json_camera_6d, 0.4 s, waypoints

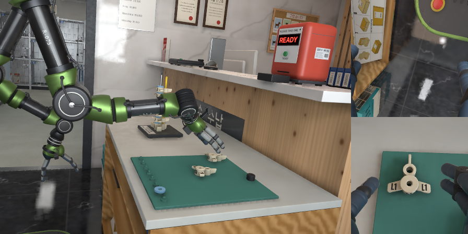R 137 104 1057, 60 71 38, 41 14 -90, 83, tips 0 -50 146, 12 49 147, -12 49 146. L -533 260 1292, 13 94 31, -89 24 -38, 126, tips 0 75 145, 12 -74 147, -12 -74 147. Base. Camera 1118, 9 -97 -21
{"right": {"position": [0.137, 0.104, 1.057], "rotation": [0.688, -0.695, 0.208, 0.409, 0.135, -0.902], "gripper": 0.083, "thumb": [0.000, -0.050, 0.146], "index": [0.012, 0.049, 0.147], "middle": [-0.012, 0.049, 0.146]}, "left": {"position": [-0.533, 0.260, 1.292], "rotation": [0.432, 0.227, -0.873, -0.893, 0.244, -0.378], "gripper": 0.126, "thumb": [0.000, 0.075, 0.145], "index": [0.012, -0.074, 0.147], "middle": [-0.012, -0.074, 0.147]}, "base": [0.000, 0.000, 0.000]}

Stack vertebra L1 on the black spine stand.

{"right": {"position": [0.134, 0.146, 1.066], "rotation": [0.688, -0.695, 0.209, 0.409, 0.135, -0.902], "gripper": 0.083, "thumb": [0.000, -0.051, 0.146], "index": [0.012, 0.050, 0.147], "middle": [-0.012, 0.050, 0.146]}, "left": {"position": [-0.533, 0.260, 1.292], "rotation": [0.432, 0.227, -0.873, -0.893, 0.244, -0.378], "gripper": 0.126, "thumb": [0.000, 0.075, 0.145], "index": [0.012, -0.074, 0.147], "middle": [-0.012, -0.074, 0.147]}, "base": [0.000, 0.000, 0.000]}
